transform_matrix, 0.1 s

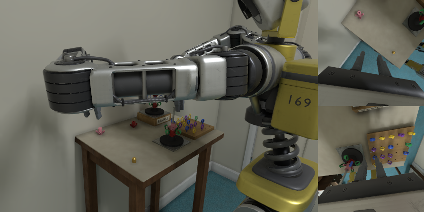R 436 -111 125, -15 -1 -99, 14 -99 -1, 24. L 485 297 172, 17 -31 -94, -88 -48 0, 36. Base. Camera -187 648 454, 67 -67 -31, -70 -72 5
right matrix: 0.979 0.136 -0.150 0.436 0.136 -0.991 -0.015 -0.111 -0.151 -0.006 -0.989 0.125; gripper: 0.024
left matrix: 0.447 -0.879 0.166 0.485 -0.824 -0.477 -0.305 0.297 0.347 0.000 -0.938 0.172; gripper: 0.036
base: 0.000 0.000 0.000

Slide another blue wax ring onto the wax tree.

right matrix: 0.844 0.536 -0.011 0.439 0.536 -0.844 0.001 -0.136 -0.009 -0.007 -1.000 0.119
left matrix: 0.447 -0.879 0.166 0.485 -0.824 -0.477 -0.305 0.297 0.347 -0.001 -0.938 0.173
